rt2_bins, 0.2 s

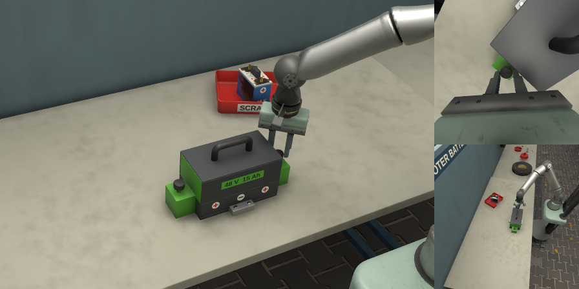R 478 176 925, 0 0 -100, 63 77 0, 28. Camera -519 916 1918, 68 -39 -63, -45 -89 6

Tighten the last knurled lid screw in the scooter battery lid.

0 126 127 128 128 128 48 208
